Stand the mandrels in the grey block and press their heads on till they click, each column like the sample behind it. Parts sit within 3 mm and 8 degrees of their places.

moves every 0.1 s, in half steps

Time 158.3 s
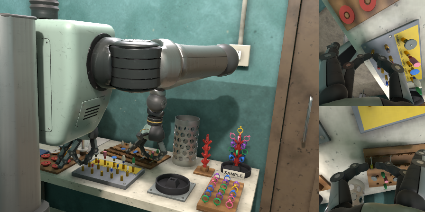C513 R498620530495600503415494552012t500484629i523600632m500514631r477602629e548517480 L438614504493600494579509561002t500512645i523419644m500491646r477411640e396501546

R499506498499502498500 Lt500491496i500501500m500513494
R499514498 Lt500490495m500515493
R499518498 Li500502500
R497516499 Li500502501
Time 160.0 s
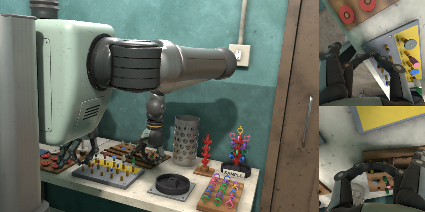C513 R498625530496600503415495553000t500491629i523599632m500506631r477602629e547520481 L438614504493600494579509561010t500515645i523422645m500487646r477411640e396501546

Rt500501498i500500499m500494496r500497503 Lt500502500i500488493m500497500r500493495
Ri500498501r500495504 Lt500501500i500482489r500494496
Rt500502499i500497502m500495498r500493506 Li500481488r500490492
Rt500503499i500498502r500494505 Li500486490r500492493
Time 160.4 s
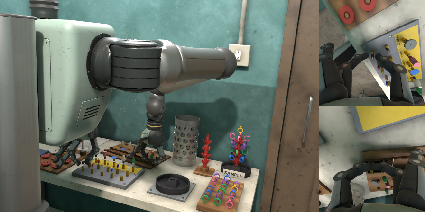C513 R498624530496600503415495553000t500491628i523593637m500504630r477599632e547520481 L438614504493600494579509561015t500517645i523407637m500485646r477405636e396501546

Rr500494505 Li500492494r500494495
R499502498r500495504 Li500495496r500495496
R499500498r500497503 L499496498i500497497
R501488497i500502499m500496498 L501482497502500499500i500498498
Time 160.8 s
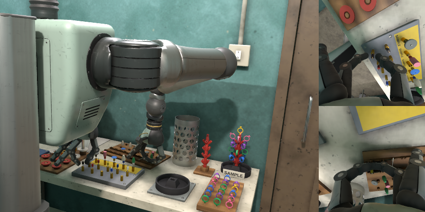C513 R498624530496600503415494553000t500492628i523593637m500504630r477597634e548520481 L438614504493600494579509561015t500517645i523399630m500484646r477398630e396501546

R507476495500496500500r500498501e501480497 L507468497503502497500e499490496
R517472489503488497500 L520462497506512493500e507466491
R530474482509476495500 L532460499508522488500
R541474472516462492500i500501499r500502498 L544452509514534480500i500499500
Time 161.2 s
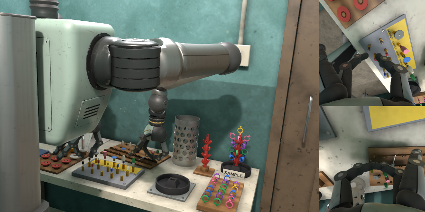C513 R501619528497600506410495544000t500492628i523593637m500504630r477591639e551515477 L442607504498600499584502554015t500517645i523398629m500484646r477398630e397495544

R547468467520454490500i500500499r500502498 L552444523515544473500
R542468465522448491500 L548444535516550468500
R535468468526444495500i500501499e558480412 L543444546515552466500
R527470469526442496500i500504497r500505496e557488401 L537448552510552464500
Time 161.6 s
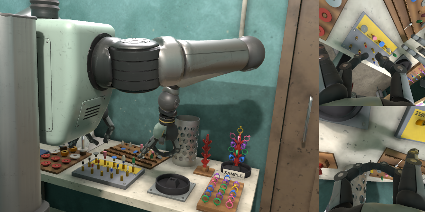C513 R511613522497597522400496506000t500492628i523589640m500504630r477588640e563510461 L454594512522597507595477519015t500517645i523397629m500484646r477398630e386488543

R519470471526442501500r500506496e549498398 L533454554505552464500
R510472475525442503500i500506496r500507495 L528460558501552463500
R501474480526444505500 L524466557498550462500
R488474485525444510500i500505496 L514476553495548465500e404548489
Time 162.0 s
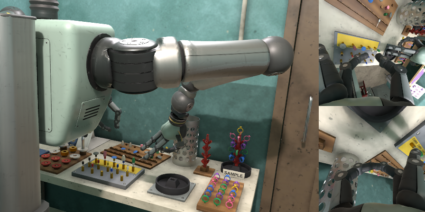C513 R514607517482591537407497462000t500492628i523593638m500504630r477592638e572511439 L461585524548588495586452483015t500517645i523397629m500484646r477398630e358496543

R475474490524442512500 L504486545494544468500e431542488
R459476499522442513500 L499498532495534474500
R441478507521444516500 L496510517495522482500
R419478518517448517500 L503516503497512493500
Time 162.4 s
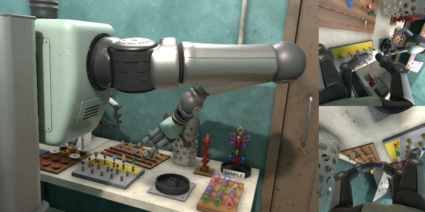C513 R504601516457582539432499426000t500492628i523592638m500504630r477593637e574514430 L462584531560577478569436465015t500517645i523397629m500484646r477398630e347503541

R400480525515452518500e487500567 L511518496499504498500
R395484533512462515500i500502498r500501499 L510512492
R395488533507472512500i500502499
R408490528503482507500i500501499
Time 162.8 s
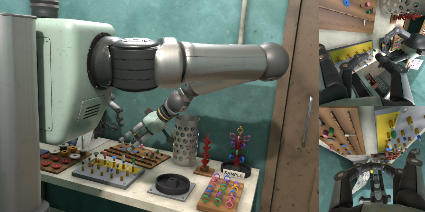C513 R482598523438573529457499410000t500492628i523591639m500504630r477591638e570515447 L464587530560576476567436464015t500517645i523397629m500484646r477398630e349505543

R428492523504488505500r500501499
R459494511503494503500
R489498500i500497502
Ri500496503 L501498497
